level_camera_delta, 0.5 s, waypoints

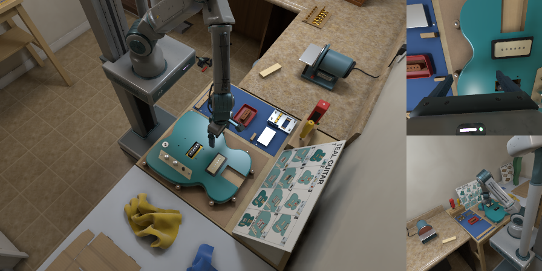R 79 899 509, 3 100 -2, -58 0 -81, 102. Base. Camera 988, 1 87 49, 100 -1 0

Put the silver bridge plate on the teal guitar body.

R681520581495500493500 B500500500
